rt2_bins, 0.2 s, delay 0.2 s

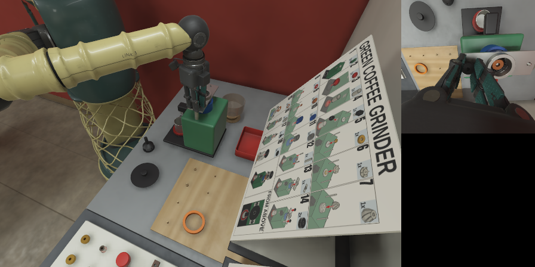R 652 198 1026, 0 0 -100, -25 97 0, 22. Camera 1130 -86 1491, -56 35 -75, 55 84 -2

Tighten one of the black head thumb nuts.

0 128 128 128 128 128 46 255
